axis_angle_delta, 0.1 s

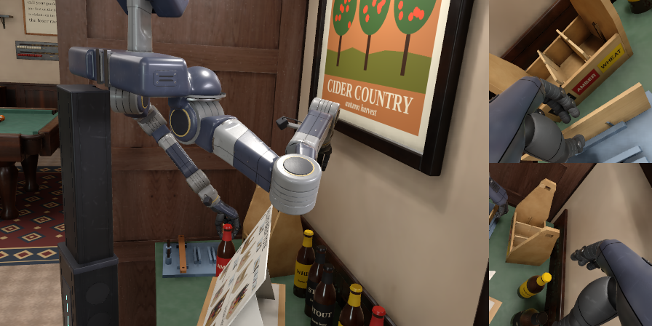R 437 -241 433, 0 0 -100, 69 72 0, 96, tips 15 -12 123, 21 106 124, 4 106 125, -13 107 122, -28 104 102. L 430 140 101, 0 0 -100, -90 44 0, 23, tips 15 -28 124, 24 -66 125, 6 -66 125, -10 -41 66, -21 -39 59. Base. Camera -406 -1053 788, 58 77 -27, 81 -59 6

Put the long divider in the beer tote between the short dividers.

right position: 0.0 0.0 0.0
left position: 0.0 0.0 -1.3; rotation: 0.05 -0.99 0.12 0.1; gripper: 2.3; thumb: 0.0 0.0 0.0; index: 0.0 0.0 0.0; middle: 0.0 0.0 0.0; ring: 0.0 0.0 0.0; little: 0.0 0.0 0.0
base: 0.0 0.0 0.0
